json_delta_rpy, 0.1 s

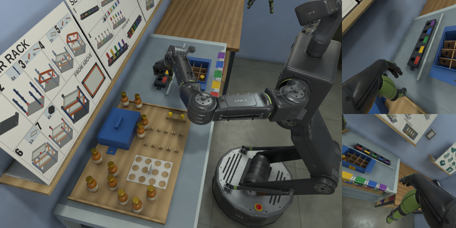R 314 -373 1167, 0 0 -100, 100 0 0, 96, tips 15 -12 123, 21 106 124, 4 106 125, -13 107 122, -28 104 102. L 588 143 975, -2 0 -100, -93 36 2, 37, tips 15 -20 125, 24 -73 126, 6 -73 126, -10 -40 66, -22 -39 59. Base. Camera 112 956 1778, 32 -58 -75, -88 -48 0

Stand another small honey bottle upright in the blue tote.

{"left": {"position": {"x": 14.2, "y": 19.4, "z": -0.7}, "rotation": {"roll": -0.1, "pitch": -0.2, "yaw": 0.8}}}
